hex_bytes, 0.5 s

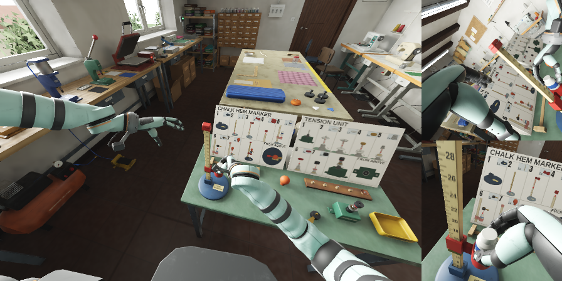R 36 495 348, -51 83 24, 39 -2 92, 35, tips 14 17 104, 18 65 105, 3 65 106. L -146 340 376, 41 89 18, -82 45 -36, 81, tips 13 10 103, 18 -89 104, 3 -89 105. Base. Camera 667, 0 69 72, 100 1 0

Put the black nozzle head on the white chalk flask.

7A57F86F08008008006847E97D28017F48128007FF813800800800800800800800000800800800800800800800800800800800800
